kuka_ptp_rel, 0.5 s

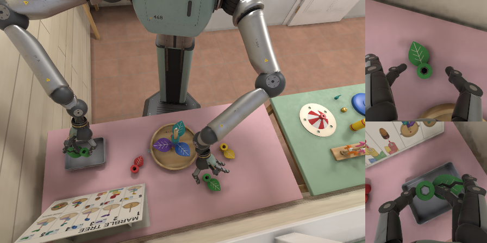R joints 87 60 -124 102 -28 -32 -143, 590 -370 886, 53 -7 -84, -12 -99 1, 33, tips 0 -28 144, 23 80 145, 0 22 146, -23 80 145. L joints 72 27 -107 78 -52 -45 -107, 657 223 843, 51 27 -82, 46 -89 0, 83, tips 0 51 145, 23 -98 133, 0 -49 146, -23 -102 129. Torso joints 837. Base. Camera 798 49 1790, -41 3 -91, -7 100 7

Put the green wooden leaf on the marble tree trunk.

R: PTP_REL {A1 -1.33, A2 -0.59, A3 -0.40, A4 -1.64, A5 1.97, A6 0.46, A7 -0.94}
R: GRIP(18.0)
L: PTP_REL {A1 0.03, A2 0.09, A3 -0.01, A4 0.07, A5 0.01, A6 0.00, A7 -0.02}
L: GRIP(83.5)
